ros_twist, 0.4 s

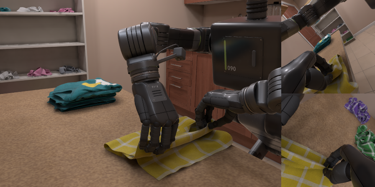R 562 146 874, -1 -24 -97, 6 97 -24, 0, tips 16 41 123, 21 57 126, 4 57 125, -12 51 122, -28 53 109. L 381 128 872, 4 -44 -90, -9 89 -44, 0, tips 16 -44 122, 21 -57 125, 4 -56 124, -13 -53 122, -27 -54 109. Base. Camera 855 552 1122, -51 -82 -26, -85 53 -1

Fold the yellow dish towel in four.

right_twist: {linear: {x: -0.003, y: 0.030, z: -0.027}, angular: {x: 0.00, y: 0.00, z: 0.00}}
right_gripper: {position: 0.000}
right_thumb: {thumb_x: 0.000, thumb_y: 0.000, thumb_z: 0.000}
right_index: {index_x: 0.000, index_y: 0.000, index_z: 0.000}
right_middle: {middle_x: 0.000, middle_y: 0.000, middle_z: 0.000}
right_ring: {ring_x: 0.000, ring_y: 0.000, ring_z: 0.000}
right_little: {little_x: 0.000, little_y: 0.000, little_z: 0.000}
left_twist: {linear: {x: -0.002, y: 0.028, z: -0.028}, angular: {x: -0.07, y: -0.01, z: 0.00}}
left_gripper: {position: 0.000}
left_thumb: {thumb_x: 0.000, thumb_y: 0.000, thumb_z: 0.000}
left_index: {index_x: 0.000, index_y: 0.000, index_z: 0.000}
left_middle: {middle_x: 0.000, middle_y: 0.000, middle_z: 0.000}
left_ring: {ring_x: 0.000, ring_y: 0.000, ring_z: 0.000}
left_little: {little_x: 0.000, little_y: 0.000, little_z: 0.000}
cmd_vel: {linear: {x: 0.000, y: 0.000}, angular: {z: 0.000}}
